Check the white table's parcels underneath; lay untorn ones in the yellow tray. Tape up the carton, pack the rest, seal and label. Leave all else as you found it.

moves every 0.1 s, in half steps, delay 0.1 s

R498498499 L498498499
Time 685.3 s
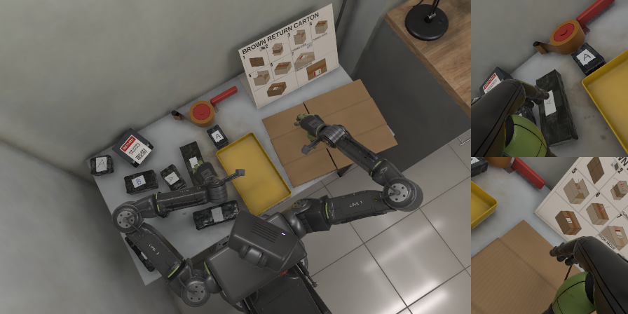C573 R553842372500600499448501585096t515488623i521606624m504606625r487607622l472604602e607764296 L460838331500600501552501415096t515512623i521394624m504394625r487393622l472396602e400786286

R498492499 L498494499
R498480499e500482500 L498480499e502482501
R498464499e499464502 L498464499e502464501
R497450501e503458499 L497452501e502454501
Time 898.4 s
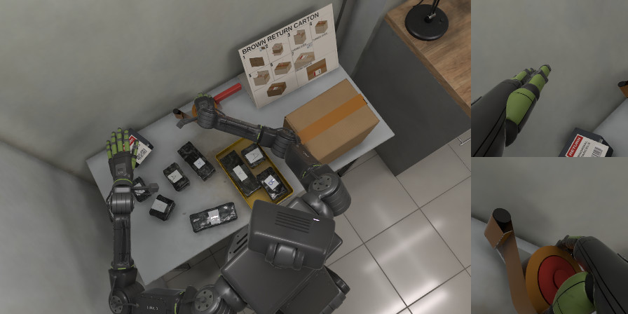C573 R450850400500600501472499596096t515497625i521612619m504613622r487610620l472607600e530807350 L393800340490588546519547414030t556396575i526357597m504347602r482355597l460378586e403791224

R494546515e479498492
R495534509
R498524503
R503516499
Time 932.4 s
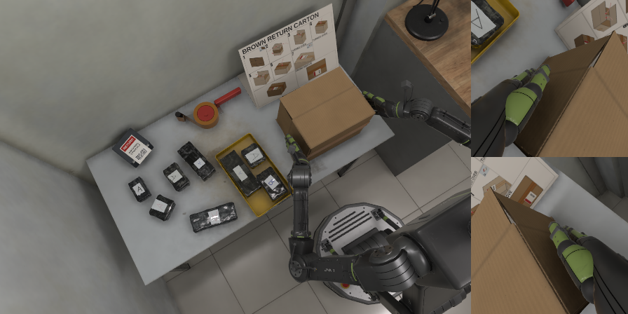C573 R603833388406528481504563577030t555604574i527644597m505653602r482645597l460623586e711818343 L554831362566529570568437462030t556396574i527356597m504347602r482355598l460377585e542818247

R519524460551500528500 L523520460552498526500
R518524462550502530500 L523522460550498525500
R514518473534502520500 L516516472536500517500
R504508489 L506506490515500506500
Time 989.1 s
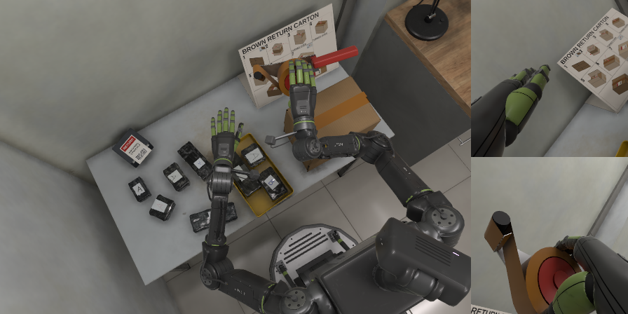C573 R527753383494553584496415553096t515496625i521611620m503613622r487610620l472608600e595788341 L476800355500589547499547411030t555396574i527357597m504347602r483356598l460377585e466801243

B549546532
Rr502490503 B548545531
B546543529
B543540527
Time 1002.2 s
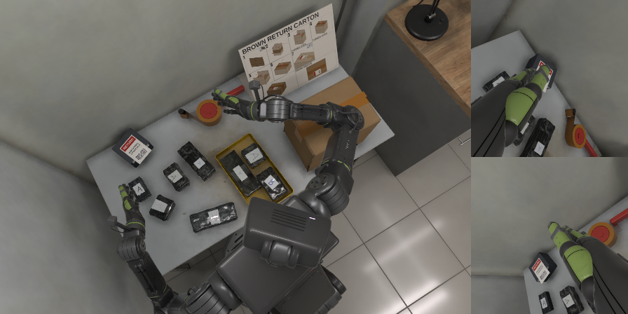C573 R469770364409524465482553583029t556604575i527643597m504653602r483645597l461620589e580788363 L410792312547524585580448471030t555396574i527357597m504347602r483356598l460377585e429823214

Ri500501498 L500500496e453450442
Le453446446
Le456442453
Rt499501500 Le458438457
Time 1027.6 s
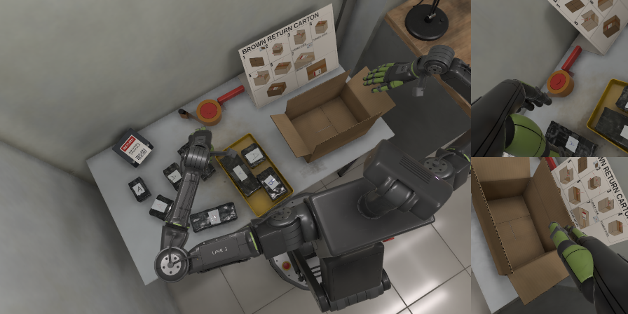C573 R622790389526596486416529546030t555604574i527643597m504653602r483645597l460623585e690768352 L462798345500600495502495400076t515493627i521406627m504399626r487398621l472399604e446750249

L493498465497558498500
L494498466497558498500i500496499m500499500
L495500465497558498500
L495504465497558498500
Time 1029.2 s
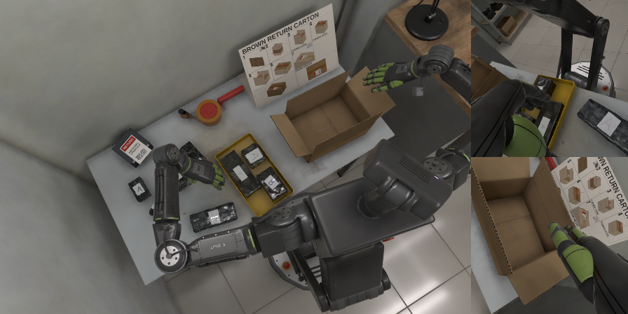C573 R622790389526596486416529546030t555604574i527643597m504653602r483645597l460623585e690768352 L457808316491599491402493518094t515508624i521399625m504398625r487398621l472401605e445758255

L496554463497558498500
L498556464497558498500
L498558464497556498500
L496558463497558498500
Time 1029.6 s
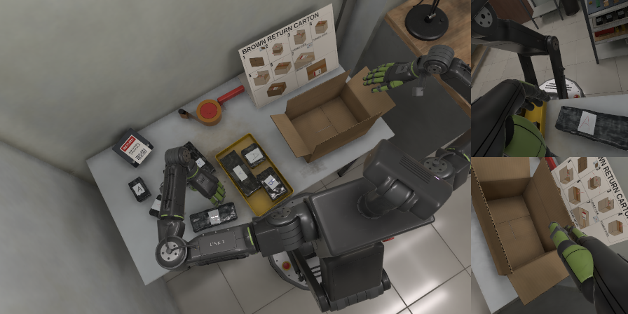C573 R622790389526596486416529546030t555604574i527643597m504653602r483645597l460623585e690768352 L456820308489599492419495558094t515508624i521399625m504398625r487398621l472401605e444762257

L495556465497558498500
L495556465497556498500
L497558466497552498500
L498562468497548498500
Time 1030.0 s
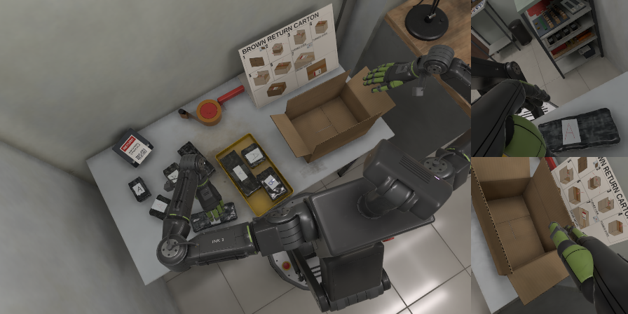C573 R622790389526596486416529546030t555604574i527643597m504653602r483645597l460623585e690768352 L455833301487599495451498587094t515508624i521399625m504398625r487398621l472401605e445764257

L499566478498534499500
L500568488500518500500
L500556496
L501538498
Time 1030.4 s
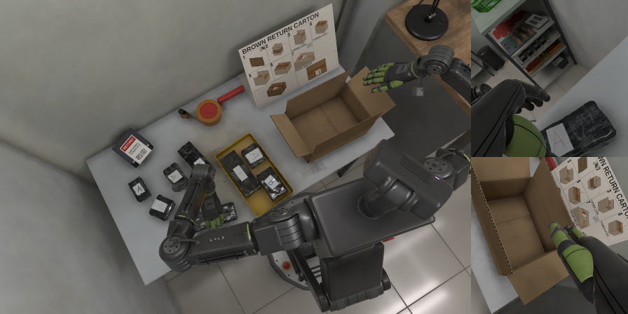C573 R622790389526596486416529546030t555604574i527643597m504653602r483645597l460623585e690768352 L454848296487599497476500597094t515508624i521399625m504398625r487398621l472401605e445770258

L501516498
L501504498
hold
hold
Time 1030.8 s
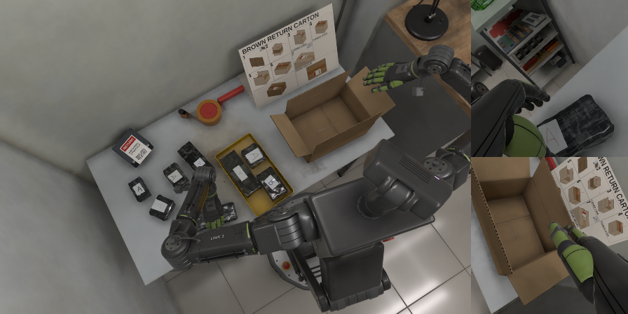C573 R622790389526596486416529546030t555604574i527643597m504653602r483645597l460623585e690768352 L454853296487599497476500597094t515508624i521399625m504398625r487398621l472401605e446773259

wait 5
L507514500500498500500e499504509
L511530497500496500500
L509540496500496500500
L506544497
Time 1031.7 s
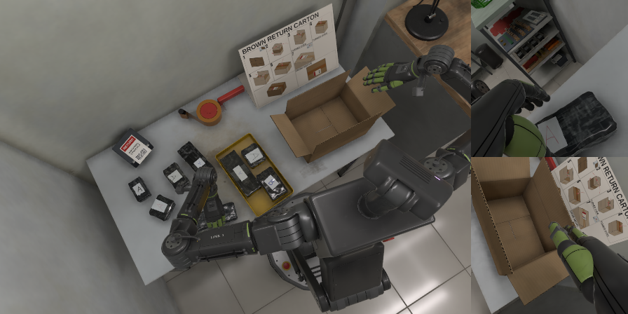C573 R622790389526596486416529546030t555604574i527643597m504653602r483645597l460623585e690768352 L455856296487599497474500597094t515508624i521399625m504398625r487398621l472401605e446774260

L504540498
L501532498
L499518497
hold
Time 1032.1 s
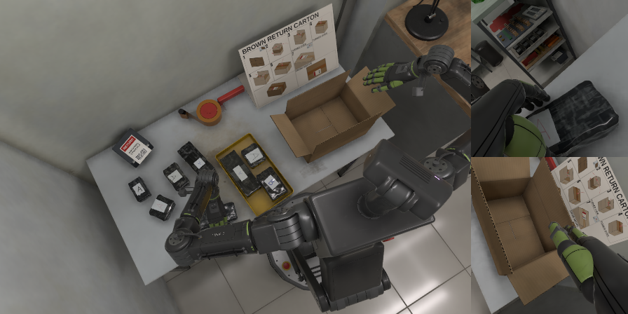C573 R622790389526596486416529546030t555604574i527643597m504653602r483645597l460623585e690768352 L456865296487599496473500596094t515508624i521399625m504398625r487398621l472401605e447779262

hold
hold
L500498500t500494500i500505500m500505500r500506500l500517505
hold
Lt500495500i500505500m500505500r500506500
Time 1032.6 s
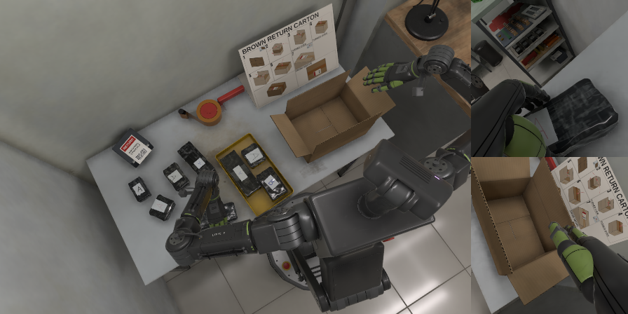C573 R622790389526596486416529546030t555604574i527643597m504653602r483645597l460623585e690768352 L456866296487599496473500596092t515506624i521400626m504399625r487399621l472405606e447780262

Lt500495500i500505500m500505500r500506500l500501500
Lt500495500i500505500m500505500r500506500
Lt500498500i500505500m500505500r500506500
Lt500501500i500505500m500505500r500506500
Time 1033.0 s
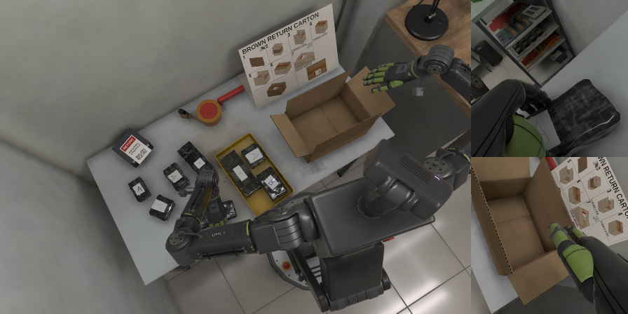C573 R622790389526596486416529546030t555604574i527643597m504653602r483645597l460623585e690768352 L456866296487599496473500596078t515500624i521408625m504406625r487408621l472415609e447780262

Li500505500m500505500r500506500
Li500505500m500505500r500506500
Li500499500m500505500r500505500
Lm500505500r500505500
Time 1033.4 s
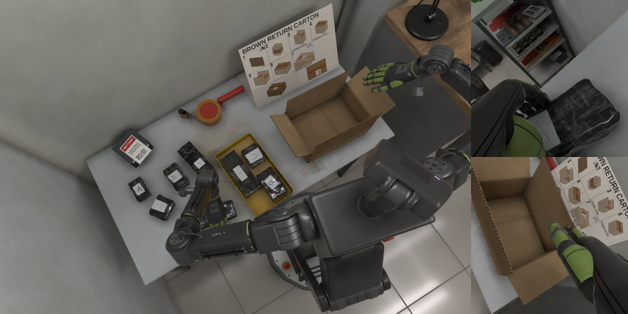C573 R622790389526596486416529546030t555604574i527643597m504653602r483645597l460623585e690768352 L456866296487599496473500596073t515501624i521413625m504413625r487415621l472415609e447780262

Lm500505500r500500501
Lt500492501i500504500m500501500r500501500l501502500
Lt500477501i500511500m500503499r500502500l501503501
Lt501463498i500518499m500507499r500504499l500503501
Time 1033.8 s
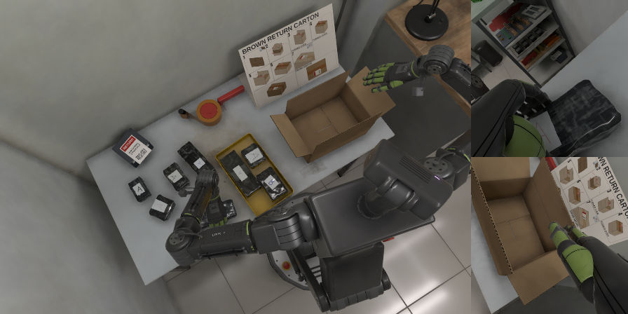C573 R622790389526596486416529546030t555604574i527643597m504653602r483645597l460623585e690768352 L456866296487599496473500596073t515502624i521412625m504416626r487417622l472415609e447780262

Lt501462496i500518498m500511498r501505499
L501488498i500519498m500512498r501506499
L501472498
L503450499r500506500l501500500
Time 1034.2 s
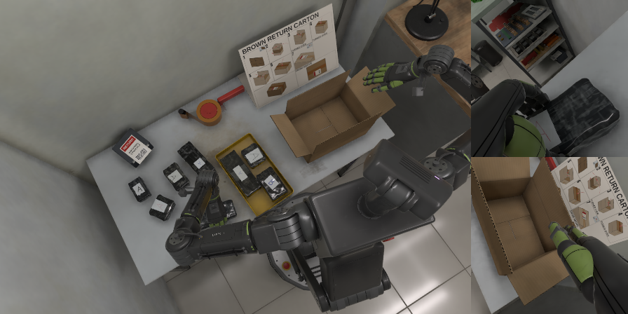C573 R622790389526596486416529546030t555604574i527643597m504653602r483645597l460623585e690768352 L456866296487599496474500596068t516498625i521414625m504415625r488416621l472417610e447779262

L503424499500498500500
L511412509499492502500
L531414523499482502500
L552422538500470500500
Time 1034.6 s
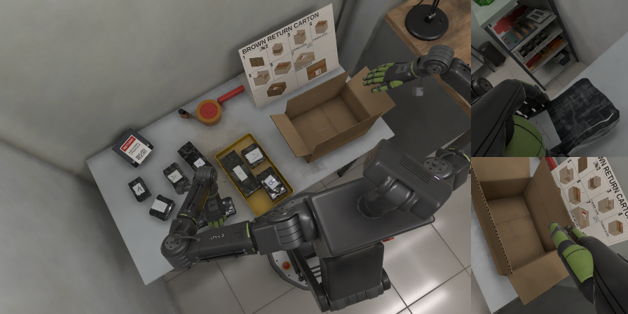C573 R622790389526596486416529546030t555604574i527643597m504653602r483645597l460623585e690768352 L457851297487599496471500596068t516498625i521414625m504415625r487417622l473417610e445772260

L570430551500460500500t499463495
L581434559500452500500
L584436562500450500500
L584436562500450500500
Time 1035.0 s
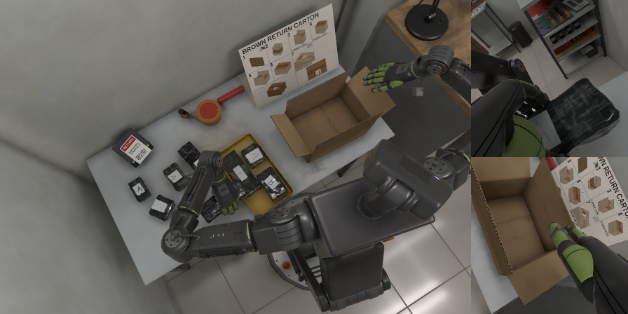C573 R622790389526596486416529546030t555604574i527643597m504653602r483645597l460623585e690768352 L471835307488599493445500584068t516498625i521414625m504415625r487416622l473417610e445774265

L584436562500450500500
L584436562500450500500
L584438562501450498500
L588444564501448498500e511512560
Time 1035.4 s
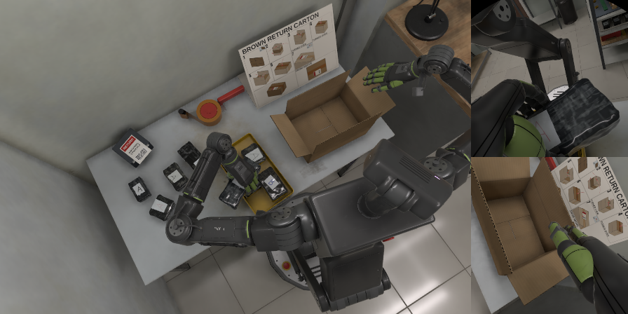C573 R622790389526596486416529546030t555604574i527643597m504653602r483645597l460623585e690768352 L490821321491599488418500557068t516498625i521414625m504415625r487416622l473417610e447781277

L590454565500446500500
L590462567500446500500
L594466569503444499500t498464496m501512498
L595470568503442499500
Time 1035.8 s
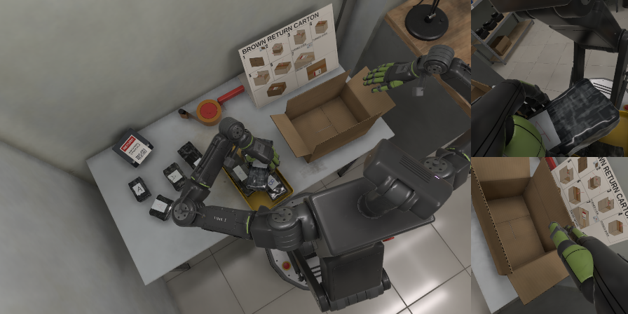C573 R622790389526596486416529546030t555604574i527643597m504653602r483645597l460623585e690768352 L509811335497599485402500521068t516498625i521414625m504415625r487416622l473417610e450784290

L595470568502444501500
L594470569502444501500
L594470569503444499500
L594476569503444499500
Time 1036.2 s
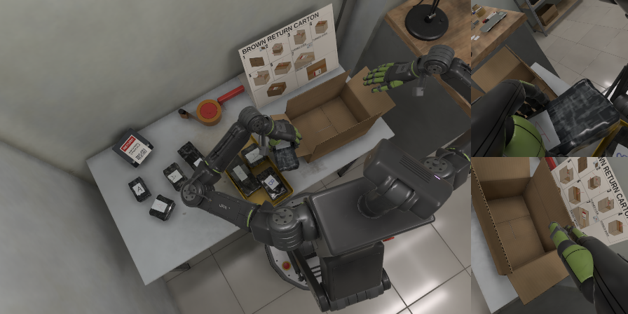C573 R622790389526596486416529546030t555604574i527643597m504653602r483645597l460623585e690768352 L530804350502599485402499479068t515498625i521414625m504415625r487416622l473417610e457786306

L595484568503442499500
L595492568503442499500
L593498567503444499500
L592502568504444500500
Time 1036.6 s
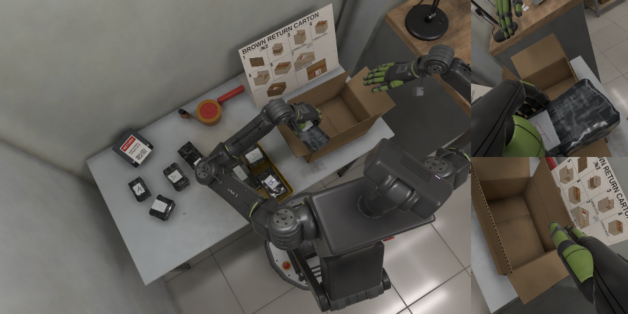C573 R623790389526596486416529546030t555604574i527643597m504653602r483645597l460623585e690768352 L551801366508599487420499441068t515498625i521414625m504415625r487416622l473417610e468785323

L592502568504444500500
L592500568504444500500
L591502566503444502500
L579502556502452501500t500463496
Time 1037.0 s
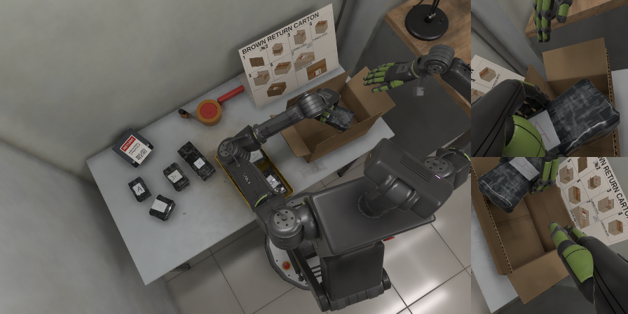C573 R623790389526596486416529546030t555604574i527643597m504653602r483645597l460623585e690768352 L571801381512599492451499413068t515498625i521414625m504415625r487416622l473417610e487784338

L557500541503466499500
L532498524504478500500
L511498509
hold
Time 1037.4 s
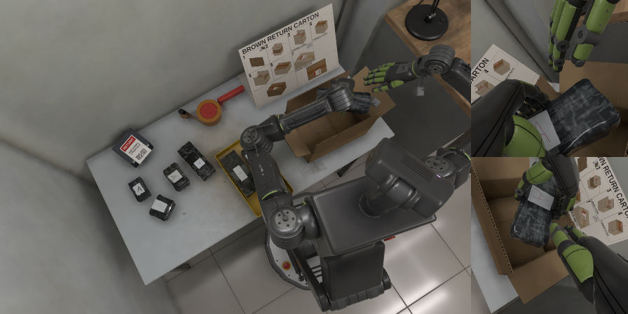C573 R623790390525596486416529546030t555604574i527643597m504653602r483645597l460623585e690768352 L585802391513599496476499403068t515498625i521414625m504415625r487416622l473417610e504783345

hold
hold
hold
L499520495
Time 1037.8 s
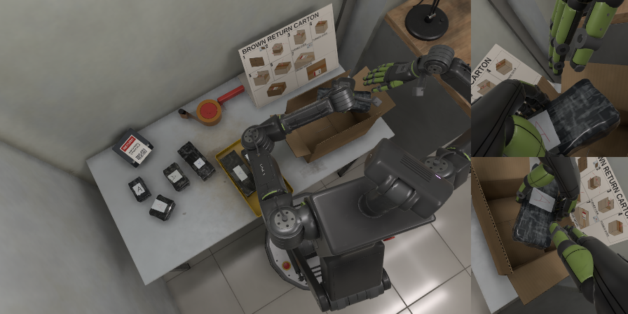C573 R622790389526596486416529546030t555604574i527643597m504653602r483645597l460623585e690768352 L585802391513599497477500403068t515498625i521414625m504415625r487416622l473417610e504783345

L498542492500504500500
L495546492500522500500
L497538494501540498500t501464496i499519498
L496530495501554498500e473504491
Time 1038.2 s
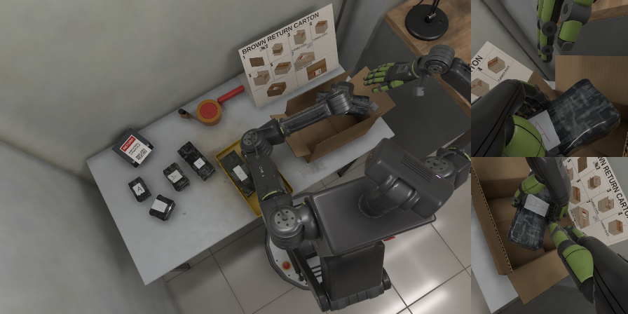C573 R623790389525596486416529546030t555604574i527643597m504653602r483645597l460623585e690768352 L585809390513599496470500405068t515498625i521414625m504415625r487416622l473417610e502787343

L498522496500562500500
L498518496500564500500
L499518497501562498500
L508524502501556498500
